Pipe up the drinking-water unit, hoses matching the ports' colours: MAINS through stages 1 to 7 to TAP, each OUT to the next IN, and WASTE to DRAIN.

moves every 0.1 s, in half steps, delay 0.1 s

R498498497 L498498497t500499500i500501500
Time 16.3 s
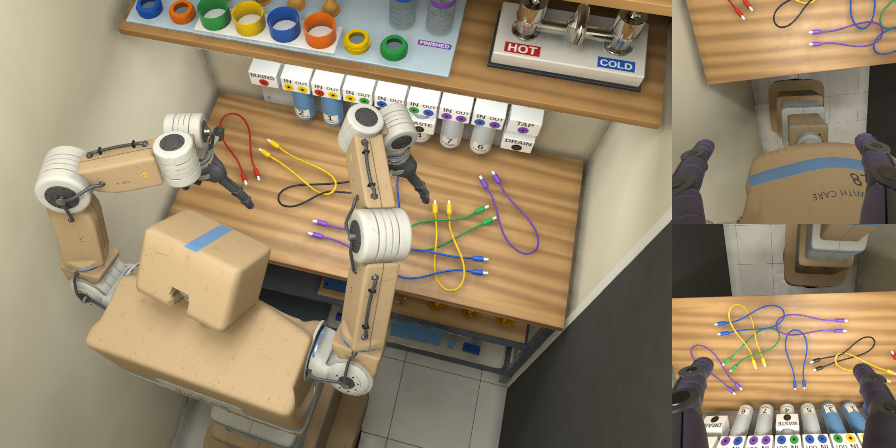C564 R517798417500600500406500533126t500426646i500574647e507738362 L423787411500600500594500467126t500575646i500426647e373729388

L484498502t500488500i500512500
L463498511e467496500
L447498516t500490500i500511500e452494497
L441498515t500493500i500511500e451496492
L444498515t500494500i500511500e459498496
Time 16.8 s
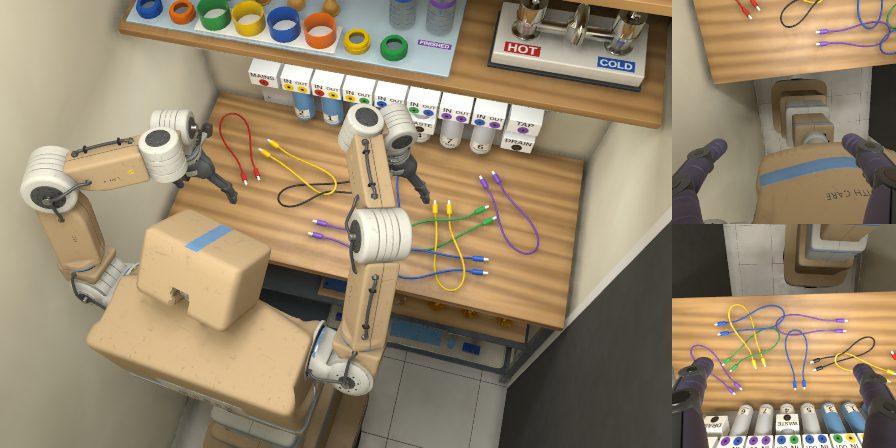C564 R517798417500600500406500533126t500426646i500574647e507738362 L413787415500600500594500467099t500559647i500443647e364728387

L445500517t500495500i500511500e466502506
L447500516t500494500i500511500e470504513
L457500513t500493500i500511500e477504510
L475500507t500492500i500511500
Lt500492500i500511500
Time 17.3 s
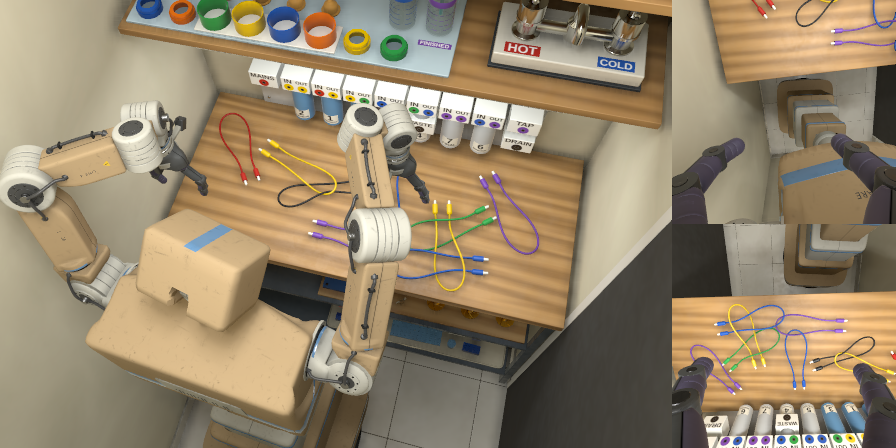C564 R516798418500600500406500533126t500426646i500574647e507738363 L403787419501600500594499467075t500550646i500458647e356728389

Lt500492500i500512500
Lt500492500i500512500
Lt500493500i500512500
Lt500489500i500506500
Lt500488500i500506500
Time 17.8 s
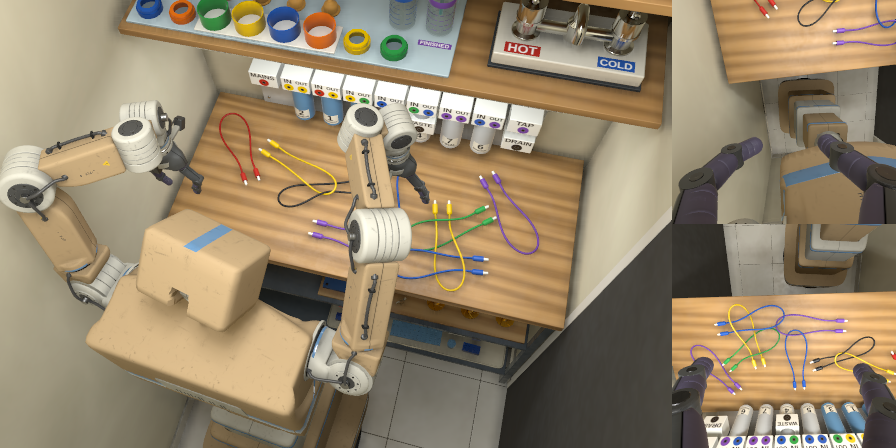C564 R517798418500600500406500533126t500426646i500574647e507738363 L403787419500600500594500467043t500534647i500475647e356728389

L499498496t500487500i500504500
Lt500498499i500504499
L499498496t500488496i500520493
L499498496t500496499i500503499
Lt500485496i500517493
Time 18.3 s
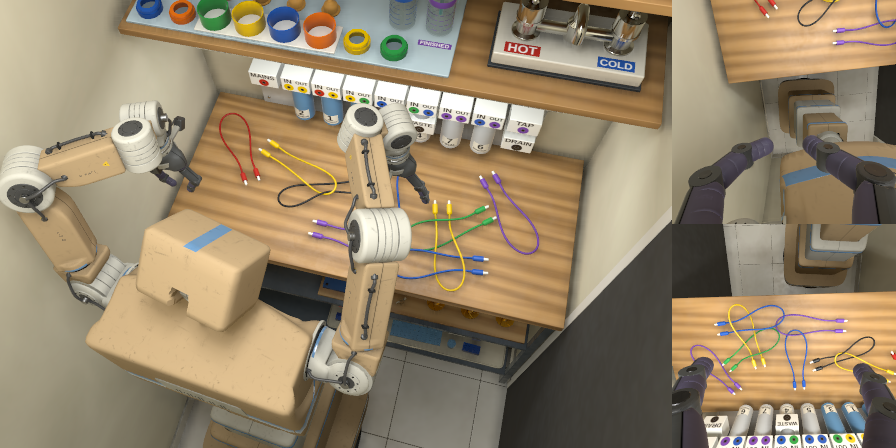C564 R517798417500600500406500533126t500426646i500574647e507738363 L403787418500600500594500467016t500521644i500488644e356728389

R498500497 Lt500501502i500491503
R493510500500488500500
R475530507496464501500
R448558517495432504500
R408580528499400508500
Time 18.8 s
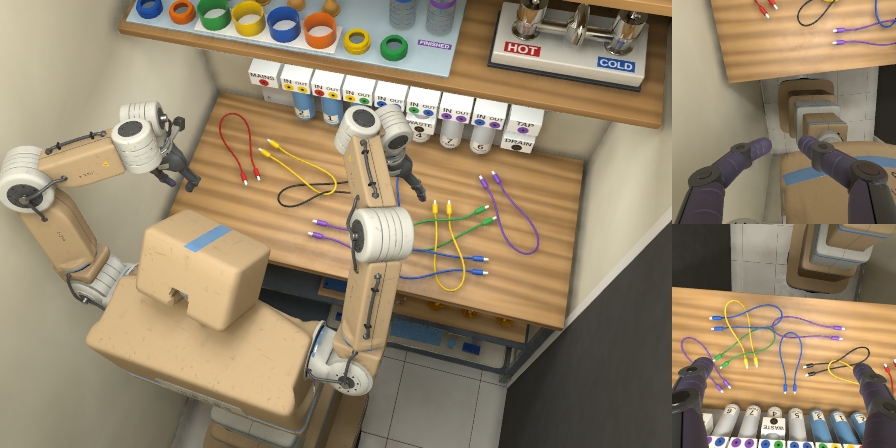C564 R511805419499600497400500508126t500426646i500574647e509740365 L403787418500600500594500467025t500522646i500480646e356728389

R365586528509378516500e527524519
R321576519522366526500e531524517
R291548497532370538500
R280518472538378546500
R299488452539400548500
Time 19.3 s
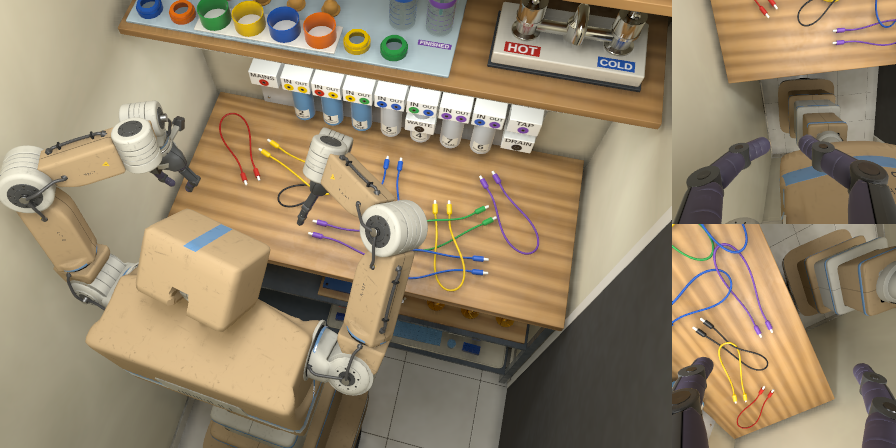C564 R465821422475597504450491414126t500426646i500574647e515747370 L403787418500600500594500467026t500522646i500479647e356728388

R344470448534426544500
R406470459522454531500
R460482478511480517500
R488492491503494508500
hold
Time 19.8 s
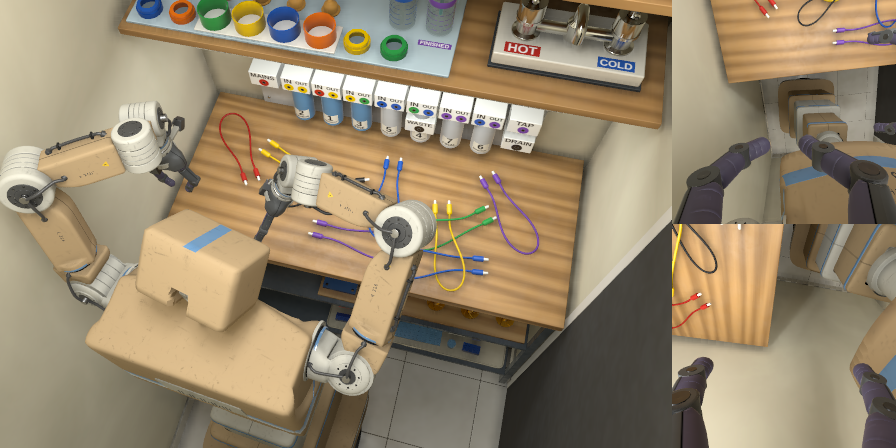C564 R442816414452588506488500401126t500426646i500574647e520750371 L403787418500600500594500467026t500522646i500479647e356728388

hold
hold
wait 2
R501496494
hold
hold
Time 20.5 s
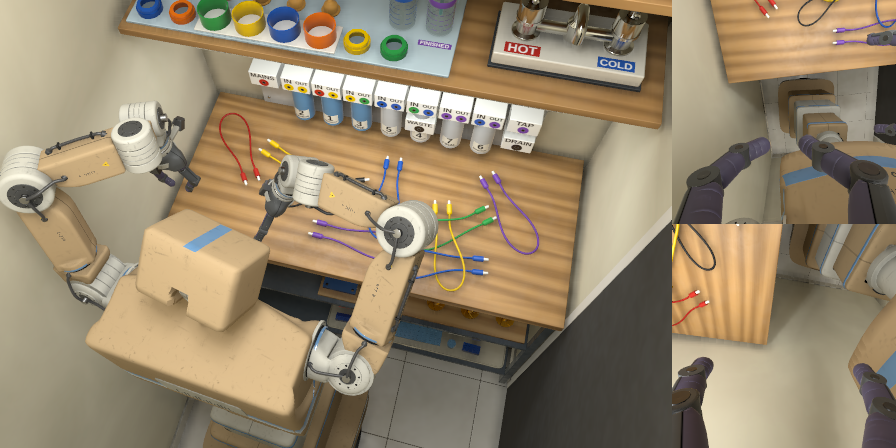C564 R442816414452587506487500401126t500426646i500574647e520750371 L403787418500600500594500467026t500522646i500479647e356728388

hold
R500496497 L500496497
R500488497e500498507 L500488497e501492504
R500476497e504492512 L499478496e499480506
R500466497e504484515 L499466496e498468504
R499456498e503476513 L500454497e504458499
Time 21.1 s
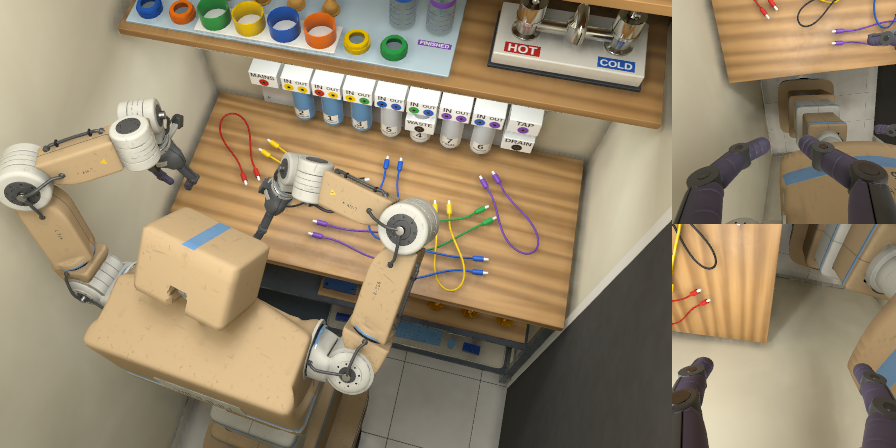C564 R442812414452587506487500401126t500426646i500574647e521748372 L403783418500600500594500467026t500522646i500479647e356724388

R499446498e500468510 L500444497e511452491
R499444496e499466508 L500442497e513452490
R501448494e499466508 L500446497e509454496
R500448497e499464508 L500448497e504454499
R500452497e499464508 L499452498e504456502
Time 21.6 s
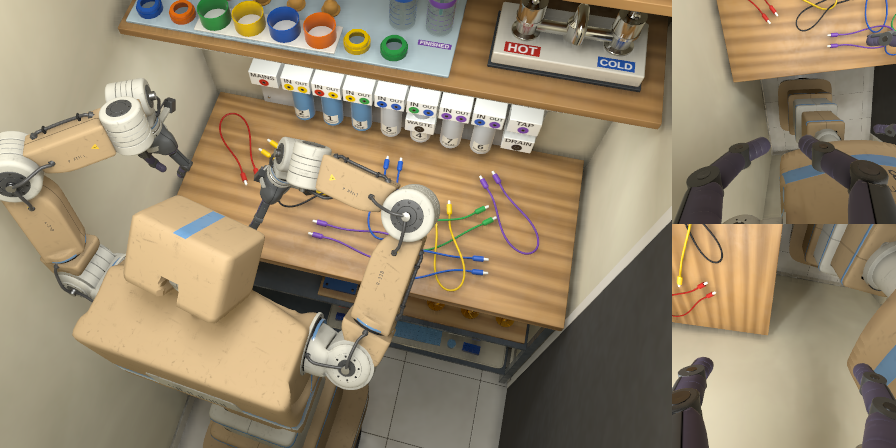C564 R442798414452587506487500401126t500426646i500574647e521739374 L403769418500600500594500467026t500522646i500479647e358712386

R499452498e499462506 L499452498e503456500
R500456497e499464506 L499454496e502456503
R500454497e499464508 L499456496e501456504
R499452496e498464507 L500454497e504456502
R498452497e498464507 L500452497e504456502
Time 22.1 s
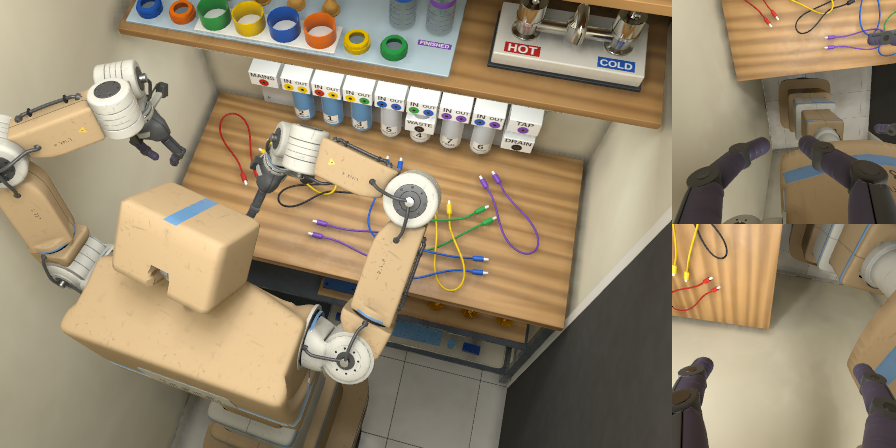C564 R442786414452587506487500401126t500426646i500574647e522729376 L402758418500600500594500467026t500522646i500479647e358700386

R500454497e499466508 L500454497e501456502
R500454497e500466507 L499454496e501456502
R500456497e498466507 L499454496e502458503
R500454497e499466508 L500454497e502458503
R500460497e500472510 L500462497e496460511
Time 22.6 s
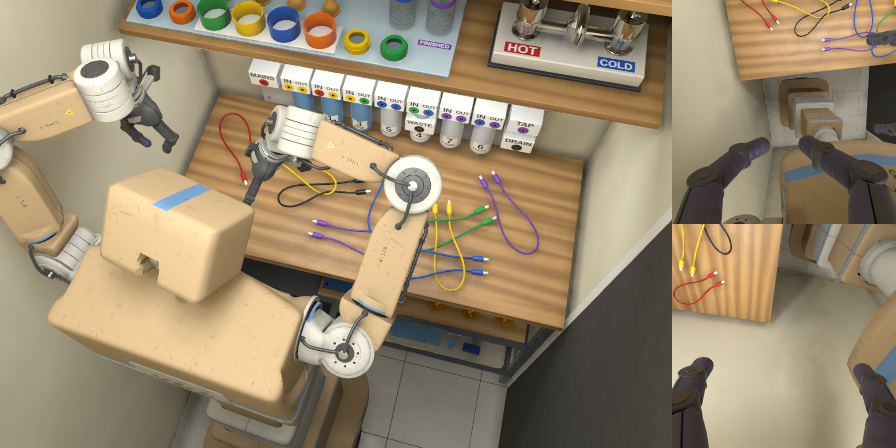C564 R442774414452587506487500401126t500426646i500574647e522720378 L402745418500600500594500467026t500522646i500479647e357688386

R500468497e501478512 L500470497e491464517
R499484496e500492510 L500484497e494480515
Re498502507 Le499494506
hold
hold
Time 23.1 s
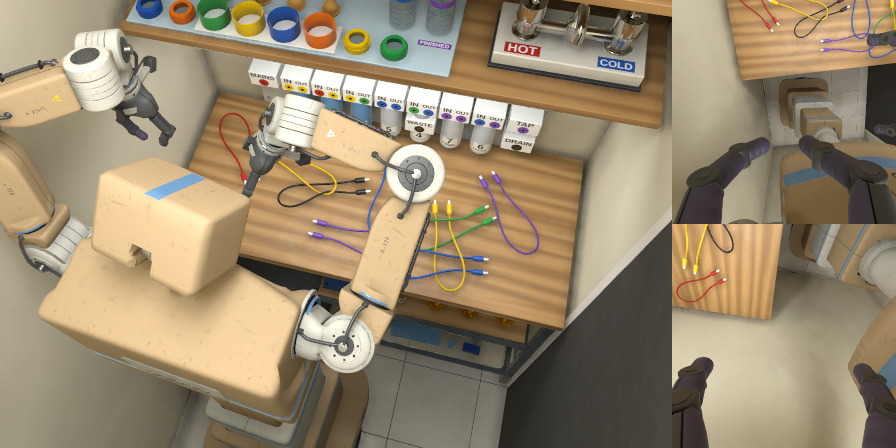C564 R442771414452587506487500401126t500426646i500574647e522717380 L403742419500600500594500467026t500522646i500479647e356683388

hold
hold
B499500497
B497498487
B493496473
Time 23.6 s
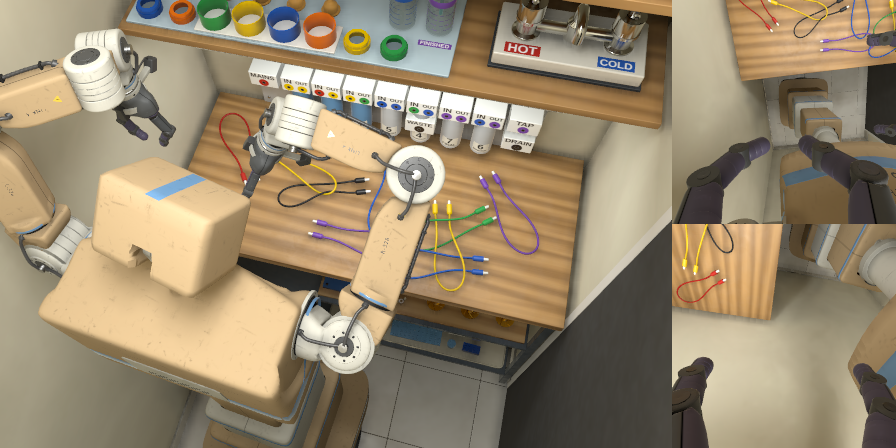C564 R443771413452587507486500401126t500426646i500574647e522717378 L403742419500600500594500466026t500522646i500479647e357683388

B489495458
B486494446
B484492436
B482491429
B481491424
